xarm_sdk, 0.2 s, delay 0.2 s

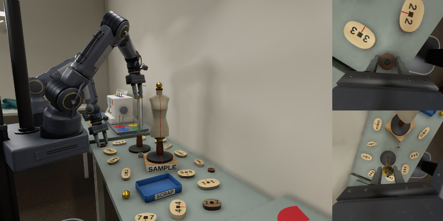R 483 -144 318, 2 -19 -98, -99 -14 1, 32. L 368 73 17, 5 -34 -94, -99 -14 0, 49. Base. Camera -250 -1009 429, 73 66 -17, 67 -75 0
right.set_servo_cartesian([483.5, -143.5, 317.8, 179.6, -10.9, -81.9])
right.set_gripper_position(244)
left.set_servo_cartesian([368.3, 73.4, 16.8, 179.9, -20.0, -81.9])
left.set_gripper_position(377)
base.move(0.0, 0.0, 0.0)

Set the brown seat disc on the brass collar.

right.set_servo_cartesian([483.1, -138.0, 318.5, 179.6, -44.9, -81.9])
right.set_gripper_position(224)
left.set_servo_cartesian([368.4, 74.0, 16.6, 179.9, -20.0, -81.8])
left.set_gripper_position(363)
base.move(0.1, 0.0, 0.0)
